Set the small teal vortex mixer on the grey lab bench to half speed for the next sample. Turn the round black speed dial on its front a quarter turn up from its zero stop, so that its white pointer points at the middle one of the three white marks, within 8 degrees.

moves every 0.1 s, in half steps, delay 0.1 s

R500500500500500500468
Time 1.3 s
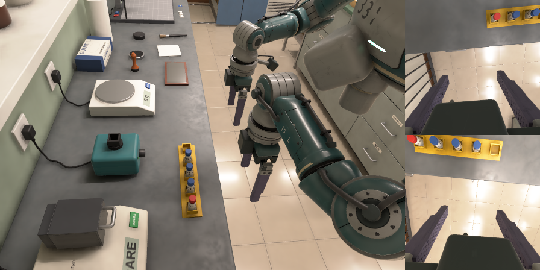C545 R533628409500600500489500599080e580563438 L536619342500600500489500599080e554562289

R482500499503500504500 L500498500
R453502498510498510500 L500496500
R424502497515496518500 L500494500
R404504496520494523500 L500492500
R389506495523494526500 L500490500
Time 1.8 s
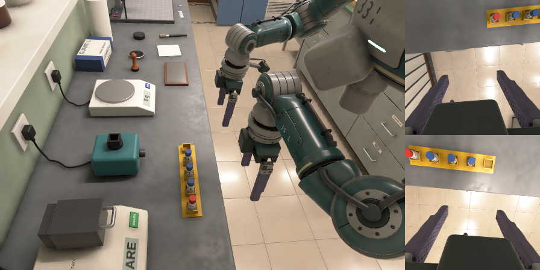C545 R523628408492599507488492599080e576565435 L536619342500600500489500599080e554562289

R379508495526492530500 L500488500
R375512493526492532500 L500488500
R373516496528492532500 L500488500
R377518493527494530500 L500490500
R383520494525494528500 L500490500
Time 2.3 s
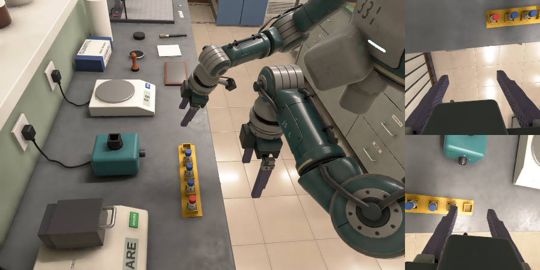C545 R493632407468591528487467593048e561569421 L536616342500600500489500599080e553562289

R397520493523494525500 L500492500
R412520495520494521500 L500494500
R440514496513496516500 L500496500
R473506499
hold
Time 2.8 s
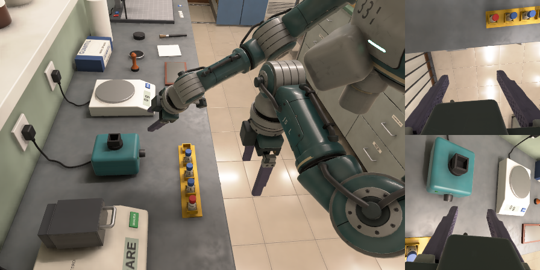C545 R471636406452578540491450586048e547566402 L536614342500600500489500599080e552561289

hold
R500502500500500500500
hold
hold
L500502500
L500506500
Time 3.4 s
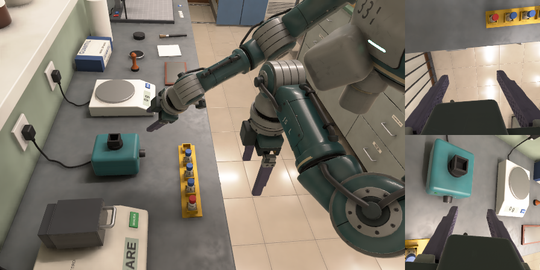C545 R471636406452578540491450586048e547566401 L536614342500600500489500599080e552561289

R500498500e502512510 L500510500e500510500
Re502518514 L500514500e498516500
Re505522515 L500516500e498520500
Re504522513 L500520500e500520500
Re502526514 L500524500e500524500
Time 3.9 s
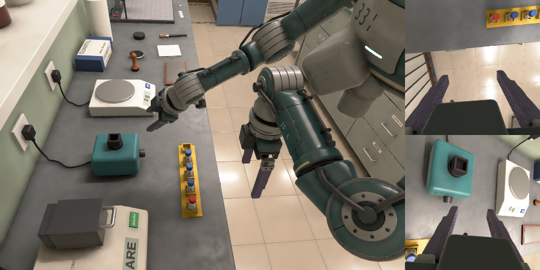C545 R471636406452578540491450586048e547570404 L536617342500600500489500599080e552565289

Re503528516 L500528500e500528500
Re503532516 L500532500e500532500
Re501534516 L500534500e500536500
Re501534516 L500538500e500538500
Re498536514 L500540500e500540500
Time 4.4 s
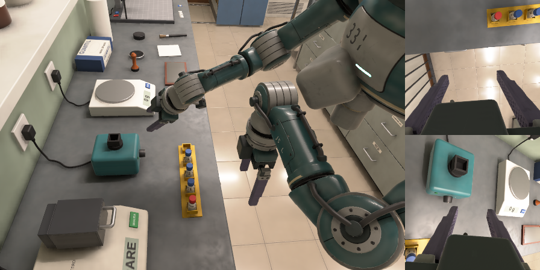C545 R471636406452578540491450586048e548578408 L536625342500600500489500599080e552573289

Re498538514 L500542500e500542500
Re496538513 L500544500e500544500
Re496538511 L500544500e500544500
Re495536509 L500546500e500544500
Re493536509 L500548500e502544500
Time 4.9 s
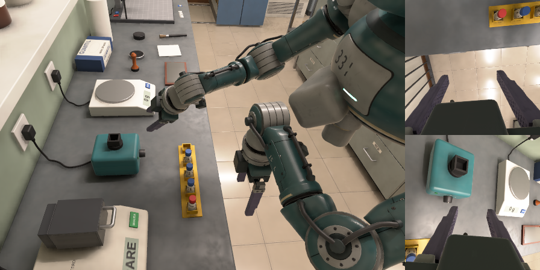C545 R471636406452578540491450586048e547587411 L536636342500600500489500599080e552584289

Re493534509 L500550500e502546500
Re493536507 L500550500e502546500
Re491534506 L500550500e502546500
Re491534506 L500546500e500544500
Re490534504 L500544500e500544500
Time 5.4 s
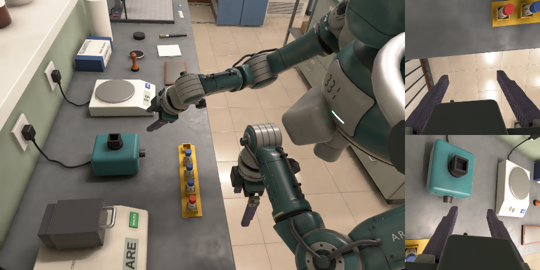C545 R471636406452578540491450586048e546594413 L536647342500600500489500599080e553593289

Re490532504 L500542500e500544500
Re489530504 L500542500e500544500
Re488532502 L500542500e500544500
Re488532500 L500542500e498544500
Re488530500 L500542500e498544500
